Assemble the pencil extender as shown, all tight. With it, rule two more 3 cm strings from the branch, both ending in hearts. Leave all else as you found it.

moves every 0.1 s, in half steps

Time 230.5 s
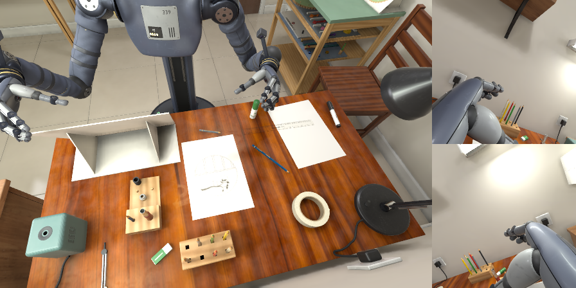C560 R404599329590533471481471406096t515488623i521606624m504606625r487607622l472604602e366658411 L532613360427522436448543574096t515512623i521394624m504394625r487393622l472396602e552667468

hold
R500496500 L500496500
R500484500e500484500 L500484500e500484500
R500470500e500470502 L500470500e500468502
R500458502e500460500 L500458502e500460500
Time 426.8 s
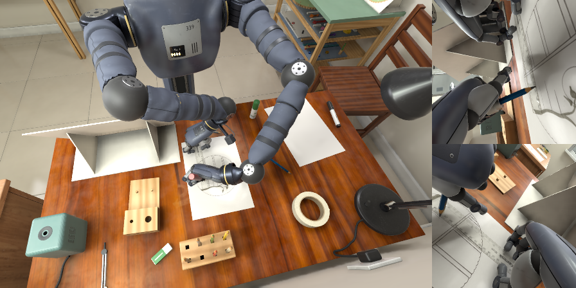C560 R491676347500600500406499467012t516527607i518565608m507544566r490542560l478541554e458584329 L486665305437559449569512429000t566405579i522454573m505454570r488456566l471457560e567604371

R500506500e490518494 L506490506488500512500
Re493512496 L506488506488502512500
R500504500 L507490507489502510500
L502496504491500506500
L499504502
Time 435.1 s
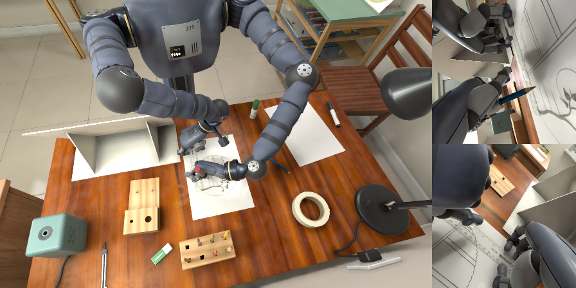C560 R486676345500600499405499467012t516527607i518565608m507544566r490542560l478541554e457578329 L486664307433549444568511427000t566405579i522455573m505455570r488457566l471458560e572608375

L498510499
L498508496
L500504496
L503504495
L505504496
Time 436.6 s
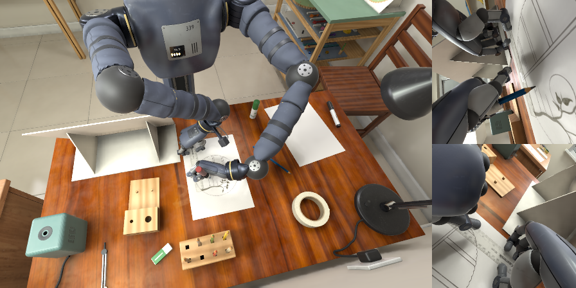C560 R486676345500600499405499467012t516527607i518565608m507544566r490542560l478541554e457578329 L488665308433549445568511427000t566405579i522455573m505455570r488457566l471458560e573609375

L495504504
L495504504
L494504506
L495504504
L495504504
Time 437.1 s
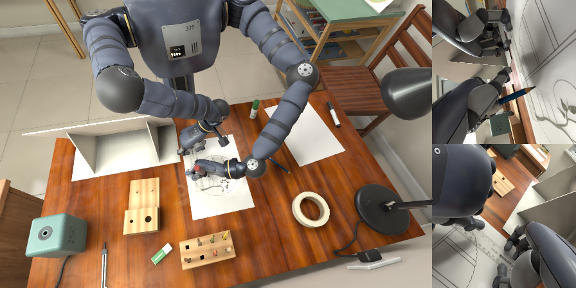C560 R486676345500600499405499467012t516527607i518565608m507544566r490542560l478541554e457578329 L486665309433550445568510427000t566405579i522455573m505455570r488457566l471458560e573609375

L492502505
L493502503
hold
hold
L499504497
L499504494
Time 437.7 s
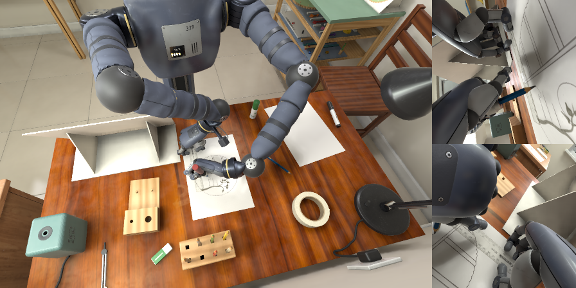C560 R486676345500600499405499467012t516527607i518565608m507544566r490542560l478541554e457578329 L485665309433549445568511427000t566405579i522455573m505455570r488457566l471458560e573609375

L497502493
L497502493
L496504495
L496504495
L497502493
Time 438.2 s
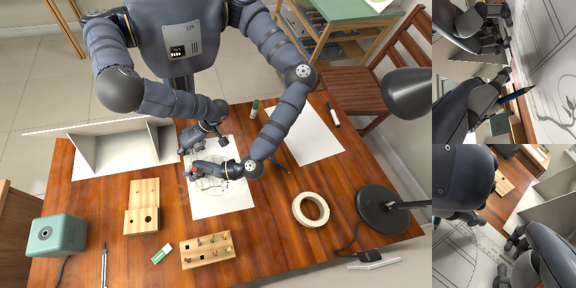C560 R486676345500600499405499467012t516527607i518565608m507544566r490542560l478541554e457578329 L484665307433550445568511427000t566405579i522455573m505455570r488457566l471458560e571609374

L497502493
L497502493
L500504493
L501504494
L501504494
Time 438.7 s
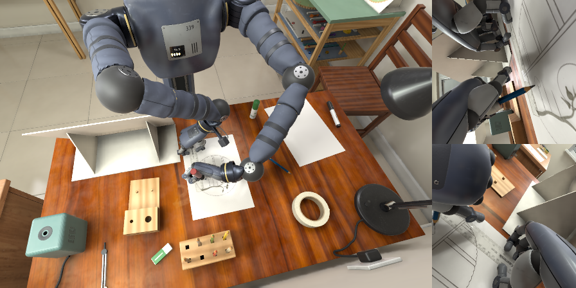C560 R486676345500600499405499467012t516527607i518565608m507544566r490542560l478541554e457578329 L484665306433549445568511427000t566405579i522455573m505455570r488457566l471458560e570609374

L504504493
L507502497
L507502500
L506504501
L505504503
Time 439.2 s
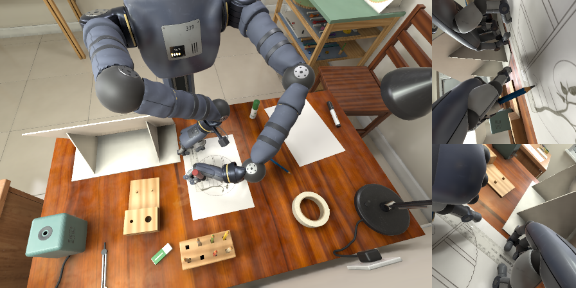C560 R486676345500600499405499467012t516527607i518565608m507544566r490542560l478541554e457578329 L485665305433549444568511428000t566405579i522455573m505455570r488457566l471458560e570610374

L504504505
L504504505
L503502507
L503496507
L503490502
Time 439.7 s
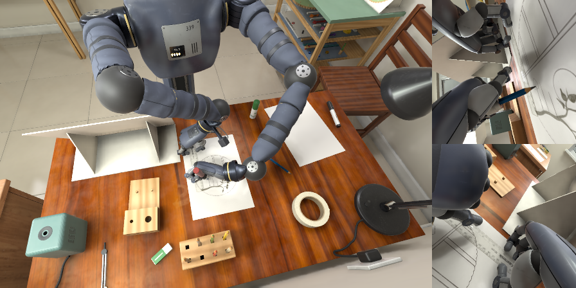C560 R486676345500600499405499467012t516527607i518565608m507544566r490542560l478541554e457578329 L486664307433549445568511427000t566405579i522455573m505455570r488457566l471458560e572609375

L503490499
L500496500e499492497
hold
hold
hold
hold
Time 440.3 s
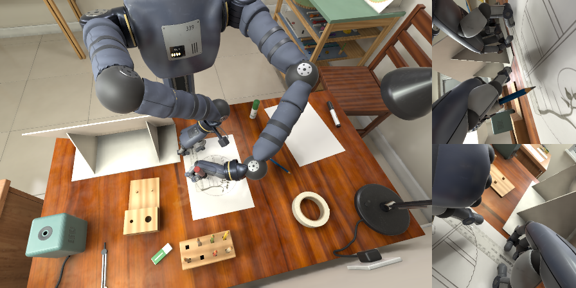C560 R486676345500600499405499467012t516527607i518565608m507544566r490542560l478541554e457578329 L486663307433549444568511427000t566405579i522455573m505455570r488457566l471458560e572608375

L496498491
L494496480
L491498469
L490500463
L489502468
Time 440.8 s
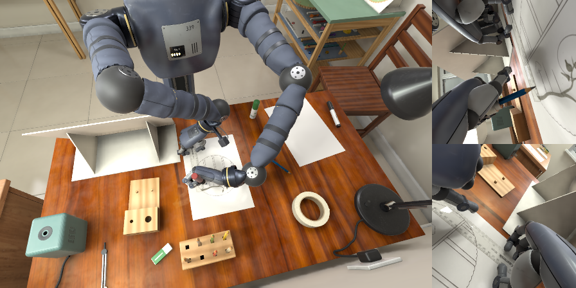C560 R486676345500600499405499467012t516527607i518565608m507544566r490542560l478541554e457578329 L484663301433549445568511427000t566405579i522455573m505455570r488457566l471458560e566609371

L491502476
L494506487
L498508496
L497508501
L498508499
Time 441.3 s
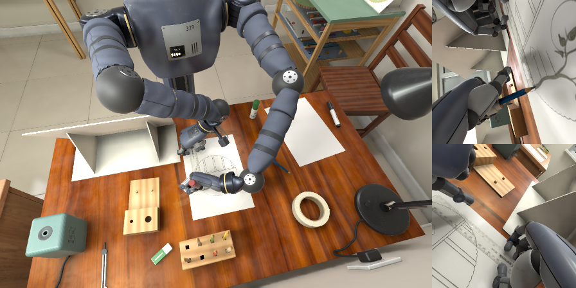C560 R486676345500600499405499467012t516527607i518565608m507544566r490542560l478541554e457578329 L483664297433549444568511427000t566405579i522455573m505455570r488457566l471458560e561611370

L496506502
L496504507
L497504508
L499504509
L499504509
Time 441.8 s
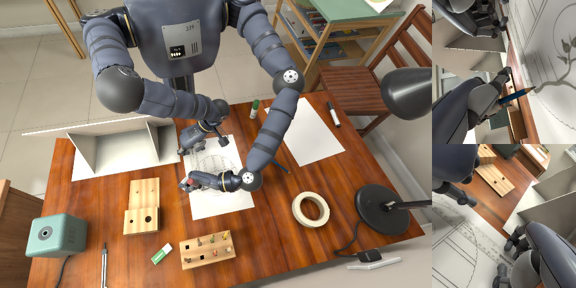C560 R486676345500600499405499467012t517527607i518565608m507544566r490542560l478541554e457578329 L482665299433549445568511427000t566405579i522455573m505455570r488457566l471458560e562610370

L497504508
L497504508
L497504508
L499504509
L499504509
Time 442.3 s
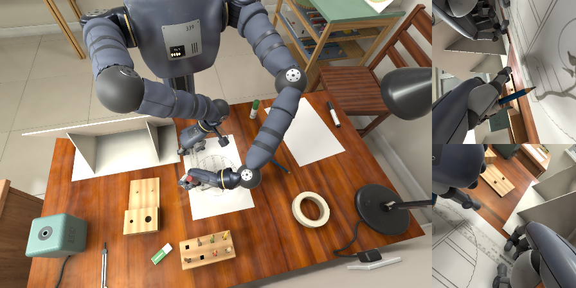C560 R486676345500600499405499467012t517527607i518565608m507544566r490542560l478541554e457578329 L482665301433549445568510427000t566405579i522455573m505455570r488457566l471458560e564610371

L499504509
L497504508
L497504508
L497504508
L499504509
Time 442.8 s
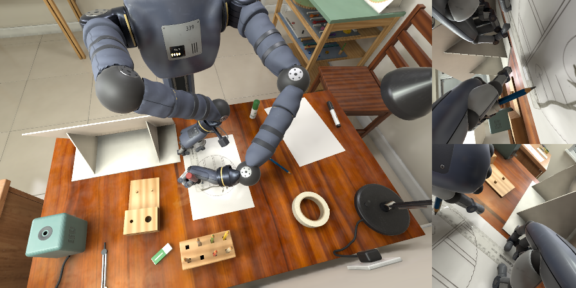C560 R486676345500600499405499467012t517527607i518565608m507544566r490542560l478541554e457578329 L481665303433550445568510427000t566405579i522455573m505455570r488457566l471458560e566610371

L499504509
L496504510
L497504508
L500504504
L501502503
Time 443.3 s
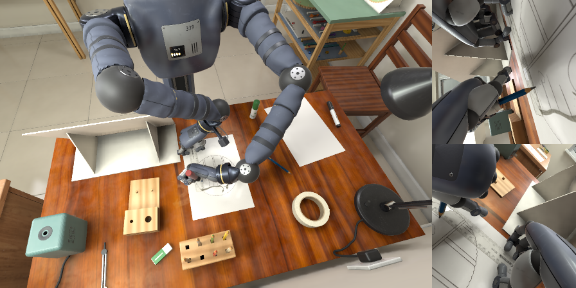C560 R486676345500600499405499467012t517527607i518565608m507544566r490542560l478541554e457578329 L481665305433550445568510427000t566405579i522455573m505455570r488457566l471458560e567609372

L501496503
L502490501
L503490499
hold
hold
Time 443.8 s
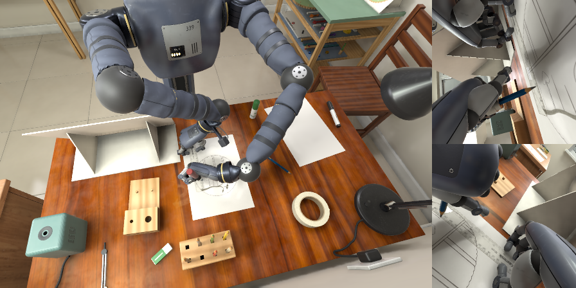C560 R486676345500600499405499467012t517527607i518565608m507544566r490542560l478541554e457578329 L481663305433549444568511427000t566405579i522455573m505455570r488457566l471458560e568609372

hold
R500500500e495506497 L500500500
R499498502500502500500e488510493
R499494502500508500500e485512491
R500492504500512500500e485512491
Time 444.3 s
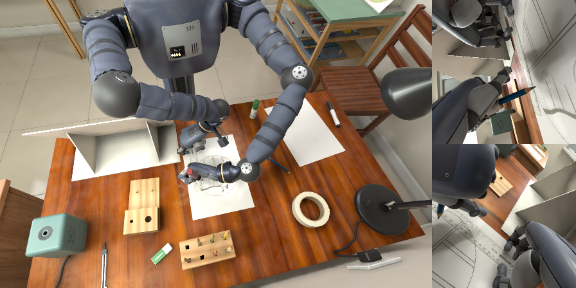C560 R486675346500600500404500471012t516527607i518565608m507544566r490542560l478541554e455580328 L481663305433549444568511427000t566405579i522455573m505455570r488457566l471458560e568609373

R500498504500512500500e486516492
R500504504500508500500e493520493
R501508503e494522494
R499510502e491520495
Re495514497
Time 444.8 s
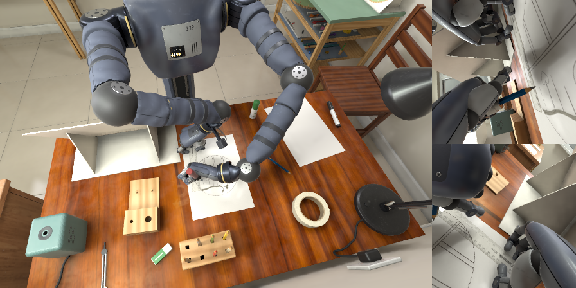C560 R486676346500600500403500476012t517527607i518565608m507544566r490542560l478541554e452586326 L481663305433549444568511427000t566405579i522455573m505455570r488457566l471458560e568609373

hold
hold
hold
hold
L500504500
L498508499
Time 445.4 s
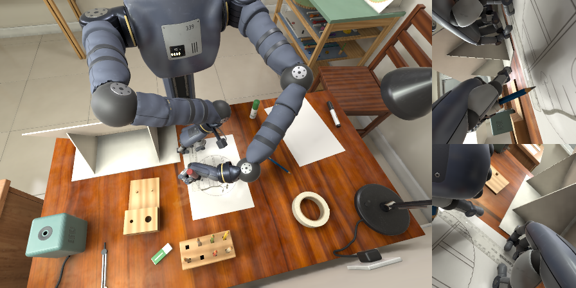C560 R485676346500600500403500476012t517527607i518565608m507544566r490542560l478541554e452586326 L481664305433549444568511427000t566405579i522455573m505455570r488457566l471458560e568609373

L497508498
L497508498
L500506496
L503504495
L506504494
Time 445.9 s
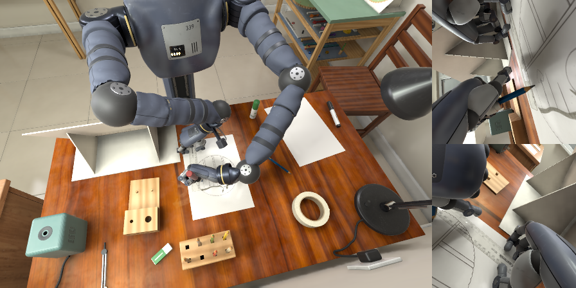C560 R485676346500600500403500476012t517527607i518565608m507544566r490542560l478541554e452586326 L481665304433549445568511427000t566405579i522455573m505455570r488457566l471458560e567610372

L508504495
L506504499
L506504501
L507504504
L504504505
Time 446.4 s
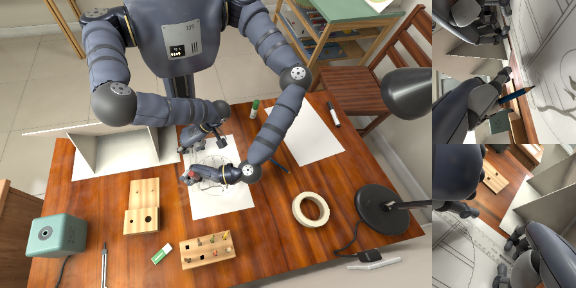C560 R485676346500600500403500476012t517527607i518565608m507544566r490542560l478541554e452586326 L483665304433549445568511427000t566405579i522455573m505455570r488457566l471458560e567609372

L501504506
L501504506
L499504506
L497504505
L497504505
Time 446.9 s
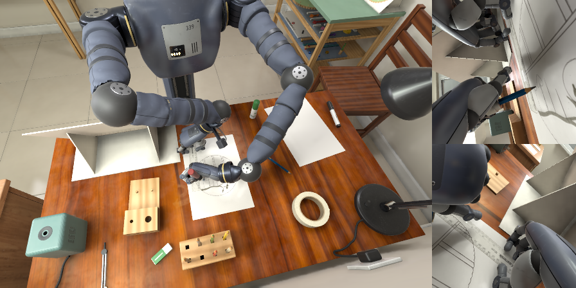C560 R485676346500600500403500476012t517527607i518565608m507544566r490542560l478541554e452586326 L482665306433549445568511427000t566405579i522455573m505455570r488457566l471458560e568609373

L497504505
L495504504
L494504506
L492504505
L493504503
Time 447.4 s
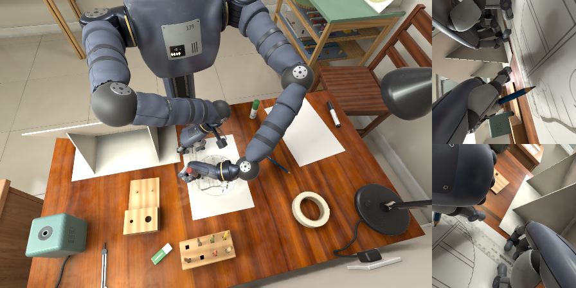C560 R485676346500600500403500476012t517527607i518565608m507544566r490542560l478541554e452586326 L481665307433550445568511427000t566405579i522455573m505455570r488457566l471458560e569609373

L493504503
L493504503
hold
hold
L499502497
L496502495
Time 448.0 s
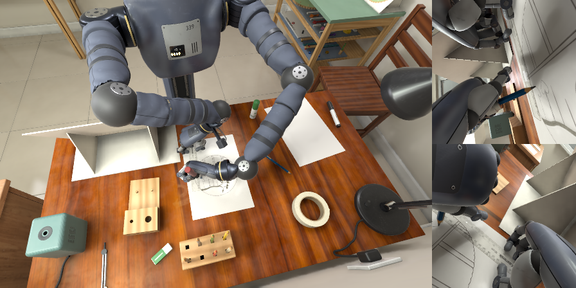C560 R485676346500600500403500476012t517527607i518565608m507544566r490542560l478541554e452586326 L480665307433550445568511427000t566405579i522455573m505455570r488457566l471458560e568609373

L496504495
L497504493
L497502493
L497502493
L497504493
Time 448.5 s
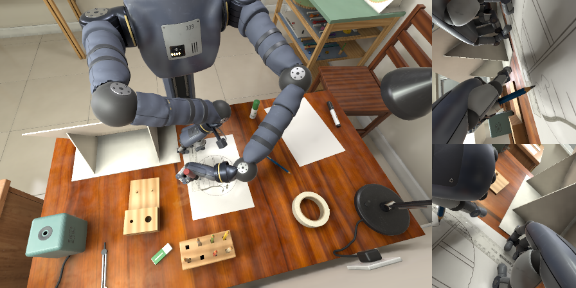C560 R485676346500600500403500476012t517527607i518565608m507544566r490542560l478541554e452586326 L479665306433550445568511427000t566405579i522455573m505455570r488457566l471458560e567610372

L497504493
L497504493
L500504493
L503502492
L503502492
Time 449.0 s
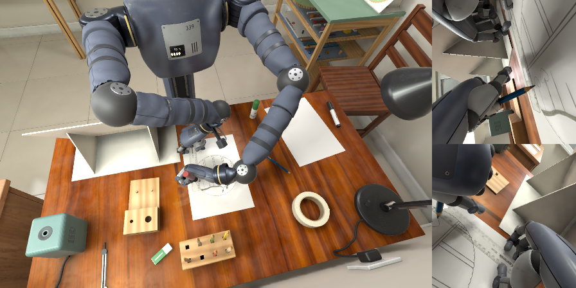C560 R485676346500600500403500476012t517527607i518565608m507544566r490542560l478541554e452586326 L479665304433550445568511427000t566405579i522455573m505455570r488457566l471458560e565610371

L503504495
L504504498
L507504500
L509504501
L508504503
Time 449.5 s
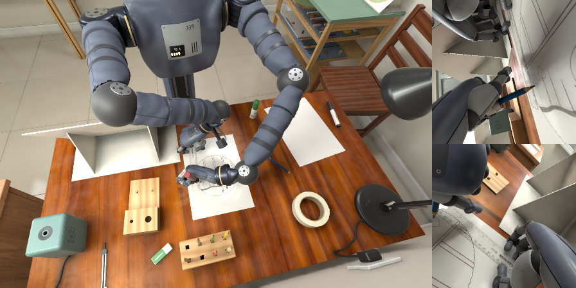C560 R485676346500600500403500476012t517527607i518565608m507544566r490542560l478541554e452586326 L480665304433549445568511427000t566405579i522455573m505455570r488457566l471458560e566610372

L505504503
L504504505
L503502507
L502496504
L503490502
